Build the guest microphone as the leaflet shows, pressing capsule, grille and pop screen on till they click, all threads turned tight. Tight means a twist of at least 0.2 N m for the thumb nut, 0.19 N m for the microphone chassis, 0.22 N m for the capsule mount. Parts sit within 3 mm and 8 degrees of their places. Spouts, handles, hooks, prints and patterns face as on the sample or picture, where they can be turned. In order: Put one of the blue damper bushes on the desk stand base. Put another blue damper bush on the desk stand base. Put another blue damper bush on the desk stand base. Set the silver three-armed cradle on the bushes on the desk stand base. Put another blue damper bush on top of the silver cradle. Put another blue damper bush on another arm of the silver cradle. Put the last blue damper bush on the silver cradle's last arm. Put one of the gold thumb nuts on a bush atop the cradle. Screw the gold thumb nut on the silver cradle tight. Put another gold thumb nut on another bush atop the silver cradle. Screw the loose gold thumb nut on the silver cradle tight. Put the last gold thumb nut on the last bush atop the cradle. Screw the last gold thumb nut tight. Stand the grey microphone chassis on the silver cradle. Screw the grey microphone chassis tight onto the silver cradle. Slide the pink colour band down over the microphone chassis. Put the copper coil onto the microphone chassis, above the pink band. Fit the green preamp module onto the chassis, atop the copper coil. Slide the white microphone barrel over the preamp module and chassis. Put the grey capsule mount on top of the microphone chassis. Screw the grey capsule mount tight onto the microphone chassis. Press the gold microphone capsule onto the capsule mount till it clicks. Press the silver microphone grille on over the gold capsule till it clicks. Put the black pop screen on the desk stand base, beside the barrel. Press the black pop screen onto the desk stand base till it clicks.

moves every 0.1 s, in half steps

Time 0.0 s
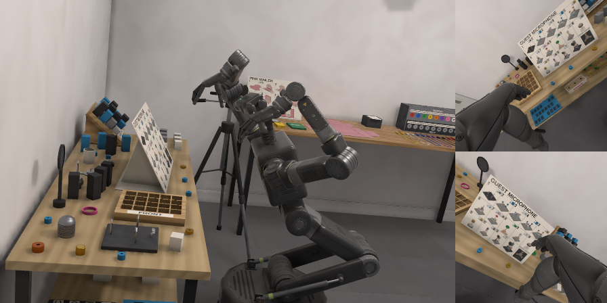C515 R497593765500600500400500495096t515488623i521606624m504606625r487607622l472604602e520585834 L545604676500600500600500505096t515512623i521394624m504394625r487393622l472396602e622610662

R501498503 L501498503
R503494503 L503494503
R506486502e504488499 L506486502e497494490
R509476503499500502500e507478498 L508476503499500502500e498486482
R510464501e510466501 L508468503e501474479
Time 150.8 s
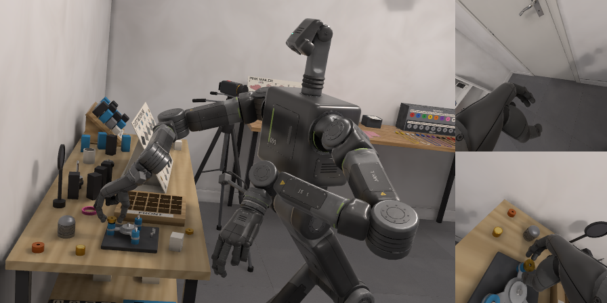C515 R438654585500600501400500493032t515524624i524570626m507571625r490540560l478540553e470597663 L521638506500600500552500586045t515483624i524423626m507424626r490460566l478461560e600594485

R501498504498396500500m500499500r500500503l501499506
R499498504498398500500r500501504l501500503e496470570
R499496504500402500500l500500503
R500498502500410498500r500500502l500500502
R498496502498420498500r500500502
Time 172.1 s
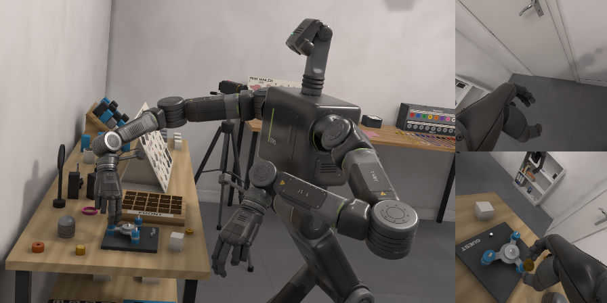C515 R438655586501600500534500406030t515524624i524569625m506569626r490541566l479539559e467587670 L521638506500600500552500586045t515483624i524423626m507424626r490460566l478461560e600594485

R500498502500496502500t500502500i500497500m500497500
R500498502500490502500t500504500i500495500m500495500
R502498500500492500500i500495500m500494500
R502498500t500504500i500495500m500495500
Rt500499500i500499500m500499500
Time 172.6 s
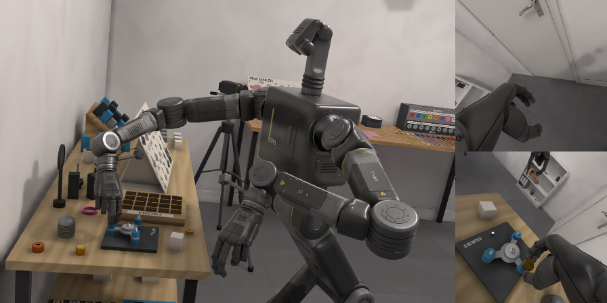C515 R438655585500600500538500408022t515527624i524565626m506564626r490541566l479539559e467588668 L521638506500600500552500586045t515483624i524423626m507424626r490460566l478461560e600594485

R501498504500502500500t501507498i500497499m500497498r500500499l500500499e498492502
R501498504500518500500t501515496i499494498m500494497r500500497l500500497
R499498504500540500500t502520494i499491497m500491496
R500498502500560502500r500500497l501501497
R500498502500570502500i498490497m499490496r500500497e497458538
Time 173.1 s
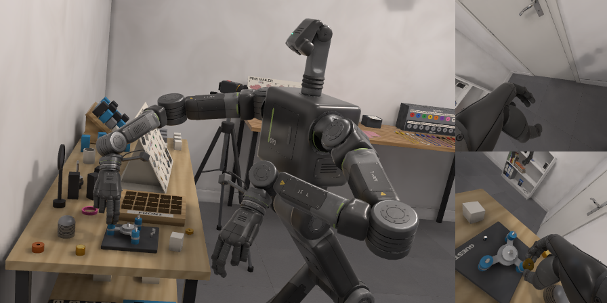C515 R438655586500600501514501401018t514530624i524563625m507563625r490540562l479540556e467585674 L521638506500600500552500586045t515483624i524423626m507424626r490460566l478461560e600594485

R502496502500568500500l501501498
R502496502498564500500r500500497l500500498
R502498502498556500500t503518495l500500498
R502498502498554498500m500491497r500501497l500500498
R502498502500554498500
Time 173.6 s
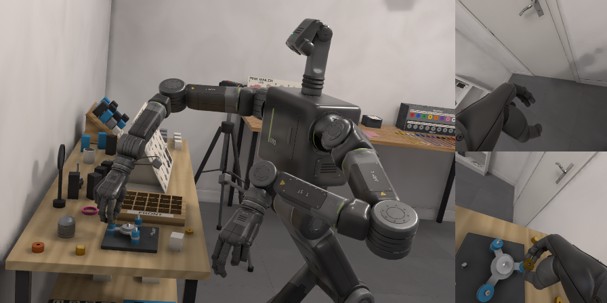C515 R438655586500600500461500408018t514530624i523563625m506562625r490541558l479540553e466573677 L521638505500600500552500586045t515483624i524423626m507424626r490460566l478461560e600594485

R504498501500560500500
R502498500500576500500t504518494r499501499l500501499
R502498500500590500500
R502498500500602500500e499530451
R502498500500610500500r500501499
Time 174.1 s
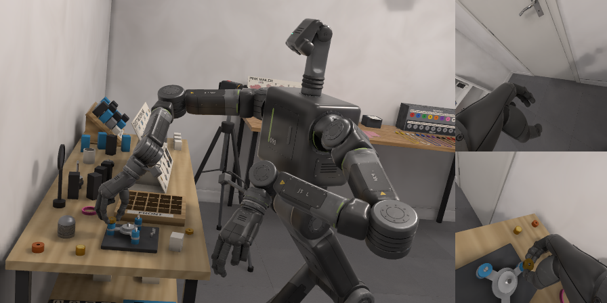C515 R438655586500600500411500455018t514530624i523563625m506562625r490542557l478541551e466579672 L521638506500600500552500586045t515483624i524423626m507424626r490460566l478461560e600594485

R502498500500612500500e502524413
R502498500500614500500
R500498500502612500500
R500498500502612498500e522530400
R502498500500614498500
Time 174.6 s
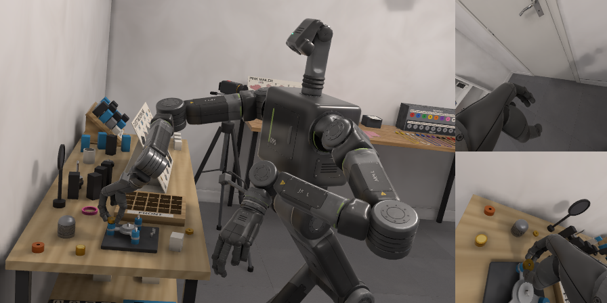C515 R438655586500600500413500549018t514529624i523563625m506562625r490543556l478541551e468587650 L521638506500600500552500586045t515483624i524423626m507424626r490460566l478461560e600594485

R502498500500612500500
R502498500500590498500
R502498502500568498500
R502498502500538498500
hold
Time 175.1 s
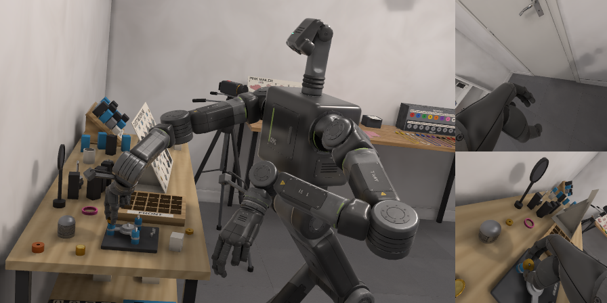C515 R438655586499600500465500594018t514529624i523563625m506562625r490543556l478541551e475591633 L521638505500600500552500586045t515483624i524423626m507424626r490460566l478461560e600594485

Rt506519494
hold
Rt504514496i499493498m499493497
R502498500500496498500t501505499i500497499m500498499
R502498500500488498500t499500500i500501500m500501500e495492507
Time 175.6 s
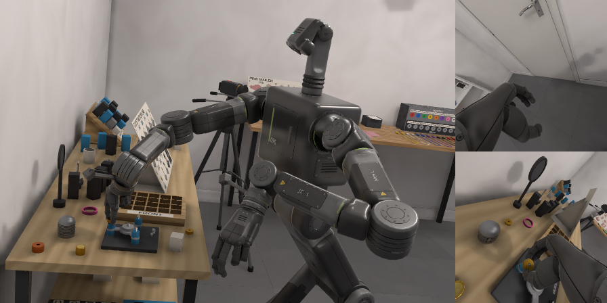C515 R438655585499600500465499594019t514529624i524564625m506563626r490543556l478541551e475591633 L521638506500600500552500586045t515483624i524423626m507424626r490460566l478461560e600594485

R502498502498470498500t499499500m501501500
R502498502498452498500t499498500i500501500m500501500
R500498502500428498500t500497500i500502500m500502500
R500498502500408500500t500496500i500504500m500504500e472476571
R502500502500398500500t500498500
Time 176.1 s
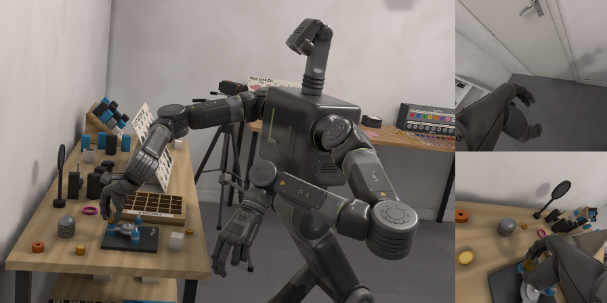C515 R438655585500600500430500571025t514526624i524566626m506566626r490543556l478541551e470588645 L521638506500600500552500586045t515483624i524423626m507424626r490460566l478461560e600594485

R503498505500396498500m500504500r500499502l500499502
R504498503500396498500t501500500m500502500r500497503l501497503e484472589
R502498502498396500500r500498506l500498505
R502498502498396500500r500499504e494474586
R501498504498398500500l500500502
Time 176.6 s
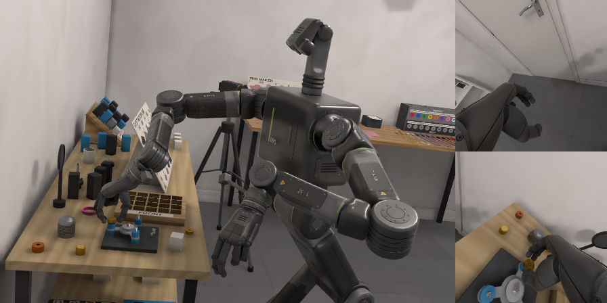C515 R438655585500600501403500476030t514525624i524569626m506570626r490540562l478539556e466581667 L521638506500600500552500586045t515483624i524423626m507424626r490460566l478461560e600594485

R500498502500400500500r500500502l501500502e500470561
R500498502500404498500r500500502
R498498502498416498500r500500502l501500502
R498496502496430499500r500500502l500500502e499468508
R498496502498442500500r500500502
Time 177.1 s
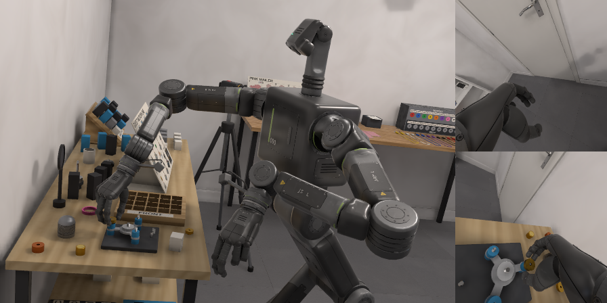C515 R438655586501600501449501414030t515525624i524569626m506570626r490540565l479539559e466574676 L521638506500600500552500586045t515483624i524423626m507424626r490460566l478461560e600594485

R496496501500448500500
R498498502500452500500
R500498500498452500500
R502498502498446500500
R502498502500440500500
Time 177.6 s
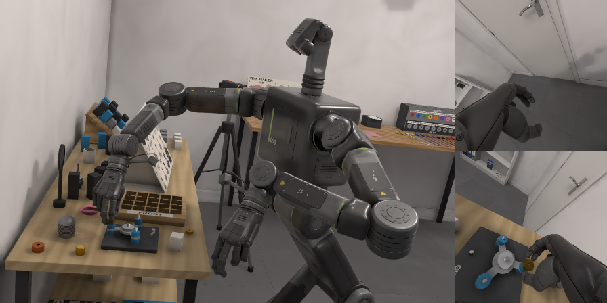C515 R438655586500600500492500400030t515525624i524569626m506570626r490540566l478539560e466578676 L521638506500600500552500586045t515483624i524423626m507424626r490460566l478461560e600594485

R502498502500444502500
R502498500498456502500
R502498500498474500500
R502498502500490500500
hold
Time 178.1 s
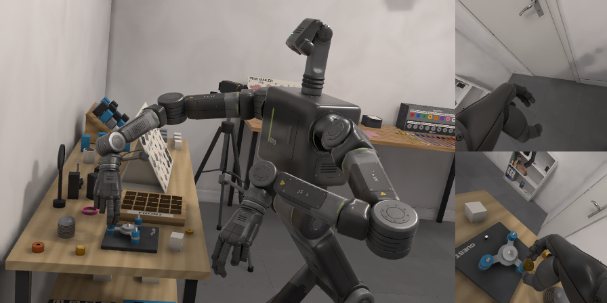C515 R438655585500600500523500403030t515525624i524569626m506570626r490540566l478539560e467585672 L521638505500600500552500586045t515483624i524423626m507424626r490460566l478461560e600594485

hold
R502498502500494500500t500502500i500496499m500496499
R502498502500488500500t500504500i500494499m500494499
Ri500495500m500494500
Rt500504500i500497500m500495500
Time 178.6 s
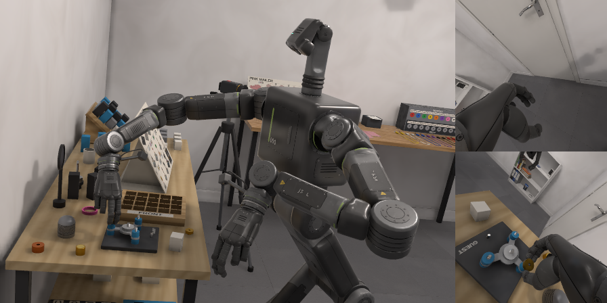C515 R438655586500600500529500404023t515527624i524564625m506564625r490540566l478539560e467585671 L521638506500600500552500586045t515483624i524423626m507424626r490460566l478461560e600594485

Rt501500500i500501500m500500499
R500498502500502500500t501507498i499498499m500497498r500500499l501500499
R500498502500518500500t501515496i499494498m500494497r500500497l501500497e498486512
R500498502500536500500t502519494i499491498m500491497
R500498502500554500500i499492498r500500497l501500497
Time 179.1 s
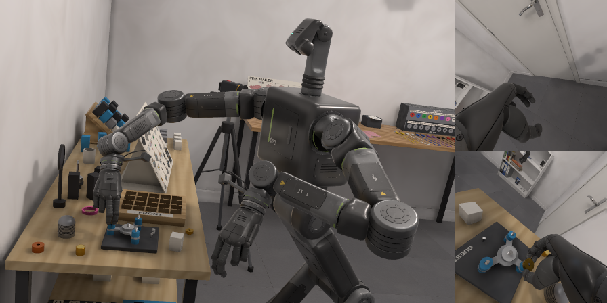C515 R438655586500600500517500401019t515529624i524563625m507563625r490540563l479539557e467583673 L521638506500600500552500586045t515483624i524423626m507424626r490460566l478461560e600594485

R502498502500564502500t502518495i499491498m499491497r500500497l501500497
R502498500500562502500e495442509
R502498500500554500500r500500497l500500498
R502498500498550498500t502518494l500500498
R502498500498548498500r500501497l500501498
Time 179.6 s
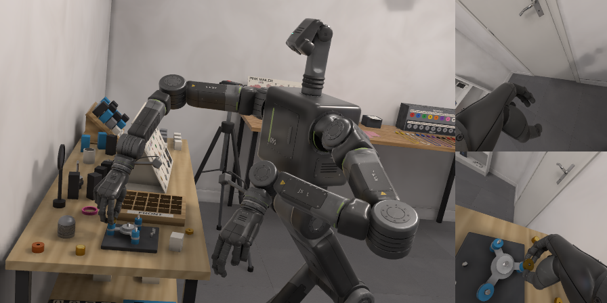C515 R438655586500600500463500407019t514529624i524562625m506563625r490540559l479539553e466571675 L521638506500600500552500586045t515483624i524423626m507424626r490460566l478461560e600594485

R502498500500552498500e500506500
R502498502500560500500
R502498502500578500500t504519494r499501499l500501499
R500498502500594500500
R500498500500604500500
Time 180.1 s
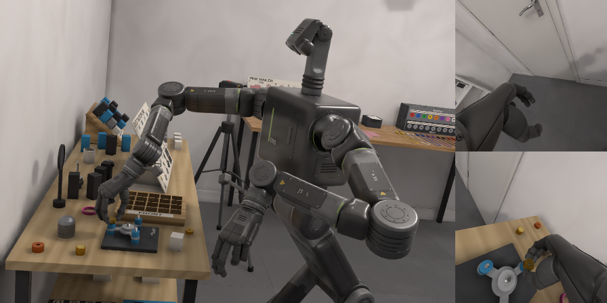C515 R438655586501600500414500449019t515529624i524563625m506563625r490541557l479541552e466576674 L521638506500600500552500586045t515483624i524423626m507424626r490460566l478461560e600594485

R500498500500612500500i498492497r500502499l500501499e500530427
R500498500502614500500
R500498502502616500500
R500498502502616500500e514522399
R500498502500616500500
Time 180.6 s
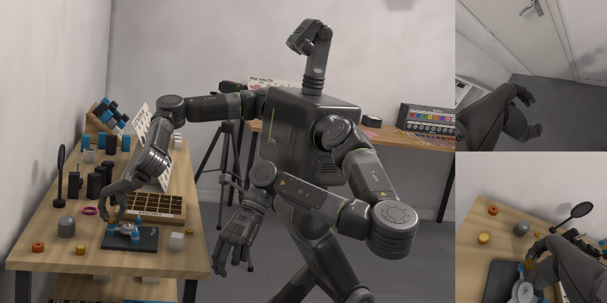C515 R438655585500600499410500545019t514529624i523562625m506563625r490543556l478542551e467584653 L521638506500600500552500586045t515483624i524423626m507424626r490460566l478461560e600594485

R500498502500616498500e528520401
R502498502500616498500
R502498502502600498500
R503500505502578498500
R503498505500546498500
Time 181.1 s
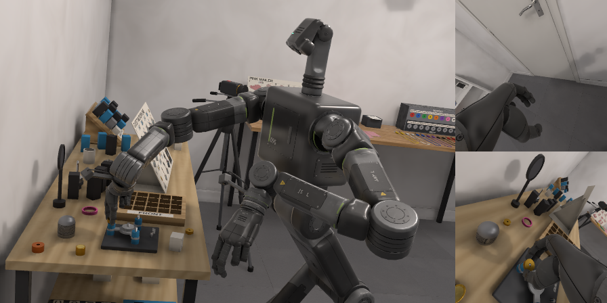C515 R438655585499600500473499596019t514529624i523562625m506563625r490543556l478542551e475589631 L521638505500600500552500586045t515483624i524423626m507424626r490460566l478461560e600594485

R504498503498520498500t504517495
Rt503512497i499495499m500493498
hold
hold
hold
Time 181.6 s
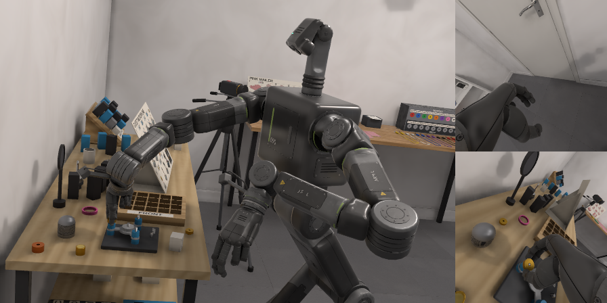C515 R438655585500600500478500597019t515529624i523563625m506563625r490543556l478542551e476589630 L521638506500600500552500586045t515483624i524423626m507424626r490460566l478461560e600594485

R502500502500494500500t501508498i500496499m500496498
R502500502500486500500t500502500i500499500m500499500
R500498502500470500500t500499500i500501500m500501500
R500498502500450500500t500499500i500501500m500501500e479488535
R500498500500424500500t500498500i500502500m500502500
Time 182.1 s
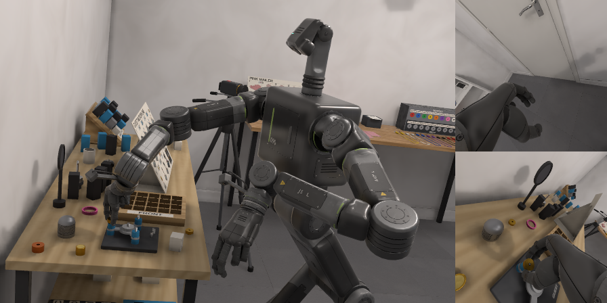C515 R438655585500600500452500588023t515527624i524566626m506565626r490543556l478542551e474589634 L521638505500600500552500586045t515483624i524423626m507424626r490460566l478461560e600594485

R500498502500402500500t500497500i500502500m500502500
R500498502498390500500i499503500m500503500e468470584
R502498502498390500500m500503500
R504498503500390500500i500502500r500499502l500499501e479466590
R504498503500390500500r500498506l501498505
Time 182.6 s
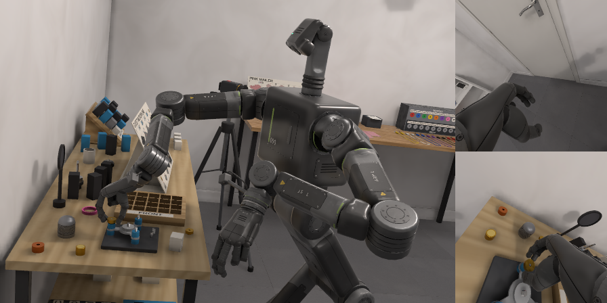C515 R438655585500600500401500510029t515525624i523569626m506569626r490542557l478541551e466581655 L521638506500600500552500586045t515483624i524423626m507424626r490460566l478461560e600594485

R504496503500390500500r500499504l500498504e492470588
R504498503500390500500r500497504l501498504
R502496502498394500500r500498504l500499504
R499498504498400498500e501468549
R497498504498414498500l500501503
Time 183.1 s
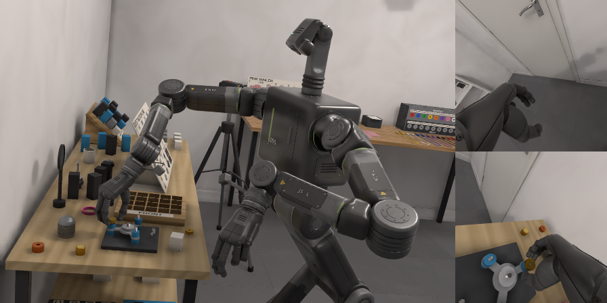C515 R439655586500600501433501425030t515525624i523569626m506569626r490539564l478539558e466574674 L521638506500600500552500586045t515483624i524423626m507424626r490460566l478461560e600594485

R498496502498428500500r500501501
R498496500498442500500r500501501
R498496500500450502500r500501501
R498498502500452502500
R500498502500452500500r500500501
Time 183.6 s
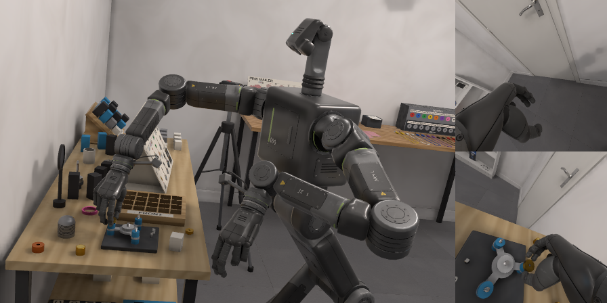C515 R438655585500600501477501403030t515525624i523569626m506569626r490540566l478539560e466570674 L521638505500600500552500586045t515483624i524423626m507424626r490460566l478461560e600594485

R501498504500456500500
R501498504498462500500
R502498502498476500500
hold
hold
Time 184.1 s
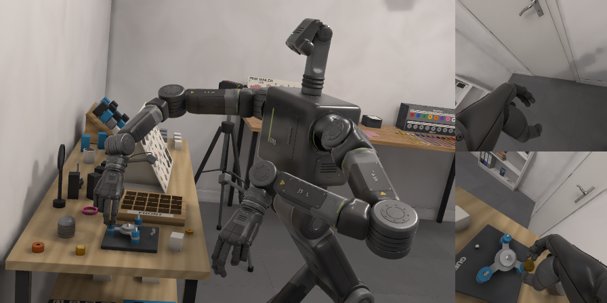C515 R438655585500600500499500400030t515525624i523569626m506569626r490540566l478539560e466579675 L521638506500600500552500586045t515483624i524423626m507424626r490460566l478461560e600594485

hold
R500498502500494500500t500504500i500494499m500494499
R500498502500488500500
Rt500504500i500495500m500494500
Rt500499500i500496500m500496500
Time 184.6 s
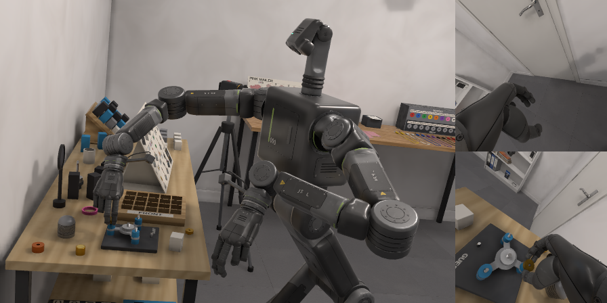C515 R438655585500600500504500400021t515527624i523563625m506564626r490540566l478539560e466580675 L521638506500600500552500586045t515483624i524423626m507424626r490460566l478461560e600594485

R500498502t500506499i500499500m500498499r500500499l501500499
R499498504500502500500t501514496i499496498m500495497r500500497l501500497
R499498504500512500500t501521493i499494497m500492496
R500498502500524500500t501515495i499495498m500493497r500500497l500500497e497472504
R500498500500538502500t500512497r500500497
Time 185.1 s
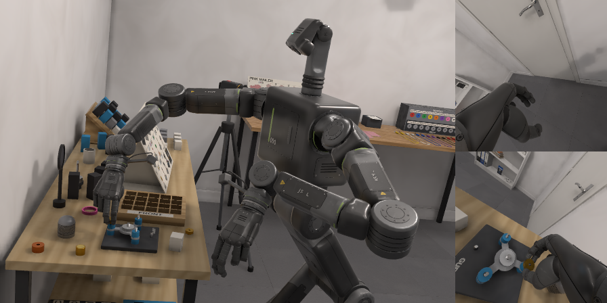C515 R438655586500600500496500400018t516530624i523563624m506564625r490540563l479540557e466578675 L521638506500600500552500586045t515483624i524423626m507424626r490460566l478461560e600594485

R500498500500546502500r500500497l500500498
R500496502500546500500r500500497l501501498
R500498502500546498500r500500497l501501498e499470494
R502498502500548498500l500501498e501508508
R502498502500552500500i500495499r500501498l500500498
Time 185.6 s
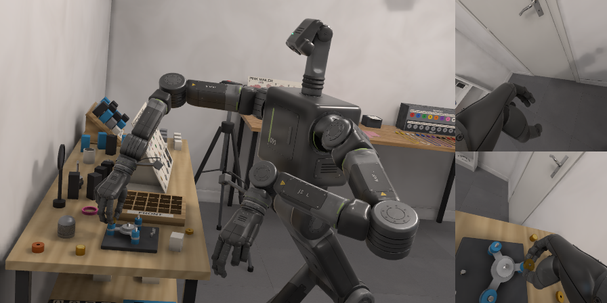C515 R438655586500600501457501410019t515530624i523563624m506564625r490540559l479541553e465569674 L521638505500600500552500586045t515483624i524423626m507424626r490460566l478461560e600594485

R500498502500556500500t501513496m500492497l500500498
R500498502500558500500t502513496l500501498
R500498502498558500500t502512497r499501499
R500498502498558502500
R500498502500556502500r500501499
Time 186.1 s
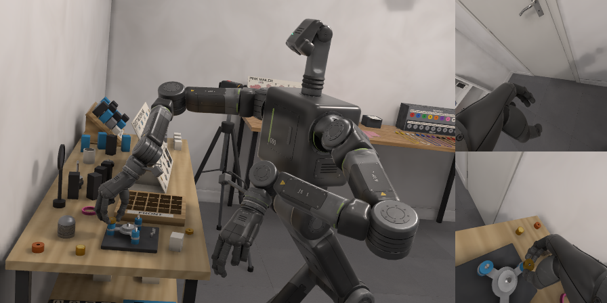C515 R438655585500600500416500446019t515530624i524562625m507564625r490541557l478542551e466576673 L521638506500600500552500586045t515483624i524423626m507424626r490460566l478461560e600594485

R500498502500556500500e499512465
R500498502500546500500
R502498502500534500500r499501499
R502498502500520500500
Rt503515496m499491497
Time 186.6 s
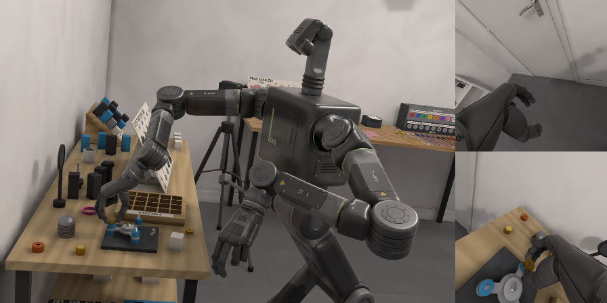C515 R438655585500600500404500474019t515530624i524562625m507564625r490542556l478542551e466579667 L521638505500600500552500586045t515483624i524423626m507424626r490460566l478461560e600594485

Rt504517495i498494498m499490496r500501500
Rt504519494i498493498m499489496
Rt503515495i499494498m499491496
R500498502500494500500t501505499i500498500m500497499
R500498502500488500500t500499500i501500500m500501500r500499500
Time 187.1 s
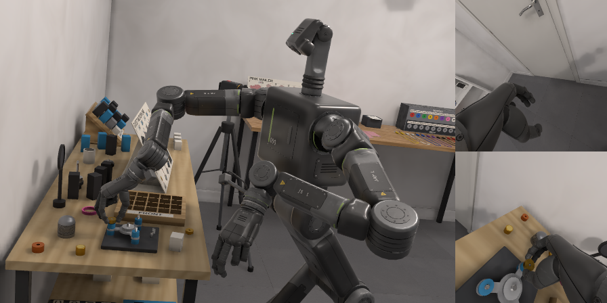C515 R438655585500600500404500471019t515529624i524562625m506564625r490543556l478542551e466579667 L521638506500600500552500586045t515483624i524423626m507424626r490460566l478461560e600594485

R502498502500476500500t500499500i500501500m501502500
R502498502500466500500t500499500i500502500m500502500
R502498502500460500500t499498500i500503500m500502500
R502498502500462500500t499497500i500503500m500503500e500484518
R502498502500474500500t499497500
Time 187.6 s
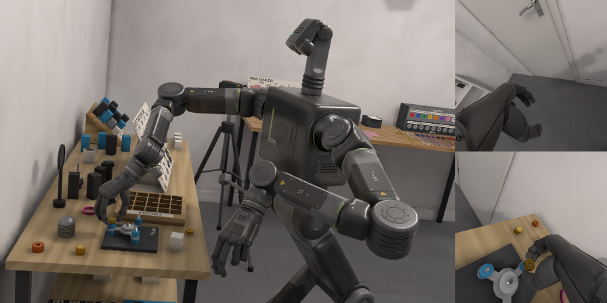C515 R438655585500600500417500445027t515526624i524566625m506568625r490542556l478542551e466577672 L521638506500600500552500586045t515483624i524423626m507424626r490460566l478461560e600594485

Rt500498500i500502500r500499502l500499501
R500498502498498500500i500502500r500499504l500498505
R500498502l500499504
Rr500499506l501498504
R502498502500500500500t500502500i500499500m500498500r500499506l501499505
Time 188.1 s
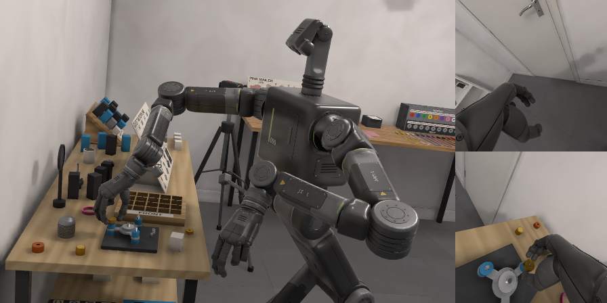C515 R438655585500600500418500443029t515525624i524568625m506569625r490540562l478539556e466576673 L521638506500600500552500586045t515483624i524423626m507424626r490460566l478461560e600594485

R502498502500494500500t500505500i500496500m500495500
R502498502500490500500
R500498502500492500500t500504500i500496500m500495500r500500501
Rt500499500i500496500m500500499
Rt500501500i499498501m500499500
R502498502500502500500t501511497i499497499m500495498r500500499l500500499
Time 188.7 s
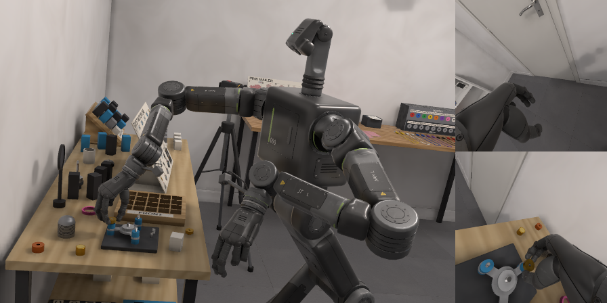C515 R438655585500600500421500439023t515527625i524563626m506565625r490540566l479539559e466576673 L521638506500600500552500586045t515483624i524423626m507424626r490460566l478461560e600594485

R502498502500518500500t501520494i498494497m500491497r500500497l500500497
R502498502500542500500t501520494i499492497m499491497l501500497
R500498500500572500500m499490496r500500497e500520458
R498498502500596500500r500500497l501501498
R498498502500608500500t504518495m500489496l501501498e504522416
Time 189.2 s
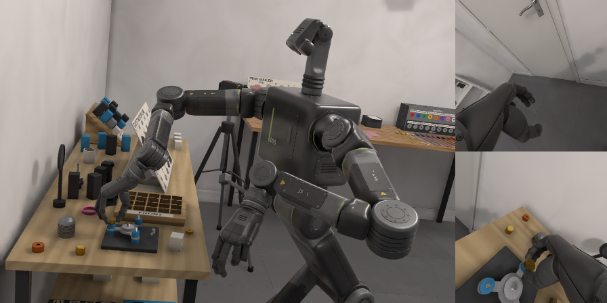C515 R438655585501600500402500480018t513530624i524562625m506565625r490540562l479539556e466580665 L521638505500600500552500586045t515483624i524423626m507424626r490460566l478461560e600594485

R497498504500610500500r500500497l500500498
R499498506502610500500t506521493i498493498m499488495l500500498
R501498508502610500500t507523491i498493497m499486494r500501497l500500498e523528410
R503498508502610500500t507525490i498492497m499485493l500501498e528524413
R505498509502608500500m499484493e532524414
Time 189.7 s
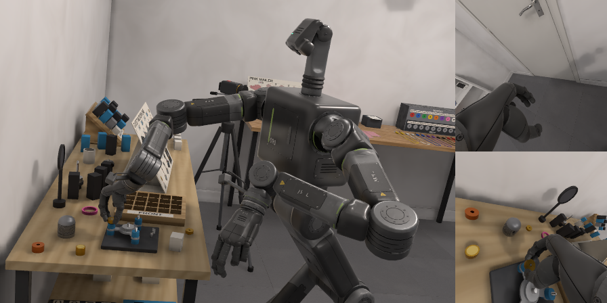C515 R437655585500600499429500570017t512531624i524560624m507566626r490541558l479540552e470587643 L520638505500600500551500586045t515483624i524423626m507424626r490460566l478461560e600594485

R505498509502592500500t508524491r500501498l500501499e532520430
R507498507500570498500t510524491l500501499e526512445
R509498507500540498500
Rt512525491m498482492r499502499
hold
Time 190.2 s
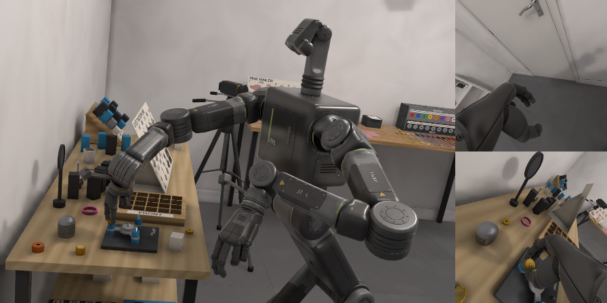C515 R437655585500600500473500596016t510532623i525561624m507565625r490542556l478541551e475589631 L520638506500600500552500586045t515483624i524423626m507424626r490460566l478461560e600594485

hold
R505498505500494500500t508514496i498495498m499491497
R505498505500486500500t501501500i500499500m500499500r500499500
R503498505500470498500t500499500i500501500m500501500
R502498502500452498500t500499500i500502500m500502500
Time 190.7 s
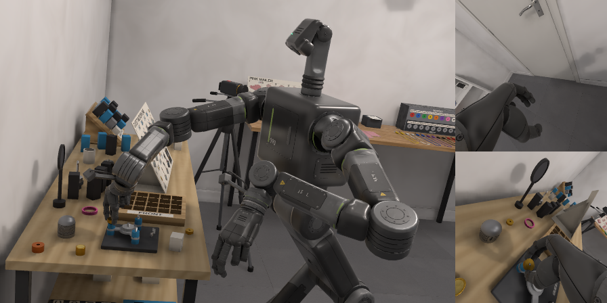C515 R438655585500600501459499591020t510529624i526563625m507566626r490542556l478541551e474589633 L521638505500600500552500586045t515483624i524423626m507424626r490460566l478461560e600594485

R500498502498426500500t500498500i499502500m500502500
R500498502498408500500t499498500i499502500m500502500e470476573
R500498502500416500500t501495500i499504500m500504499r500499502l500499501
R502498502500438500500t503495500m500502499r500499506l501498505
R502498500500466500500t504497501r500499505l500499504
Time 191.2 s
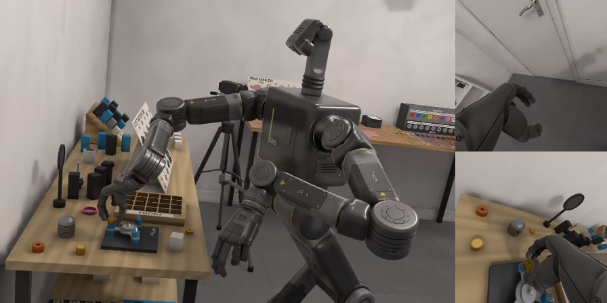C515 R438655585500600500412500548030t512524624i524568625m507570625r490541560l478540554e468585648 L521638506500600500552500586045t515483624i524423626m507424626r490460566l478461560e600594485

R502498502t503500500i499502500m500499500l500499503
R502498502500498500500t502501500r500500502l500500502
Rr500500502
Rt501503500i500499500m500498500r500499504l501500504
R500498502498500500500t500504500i500493500m500496500
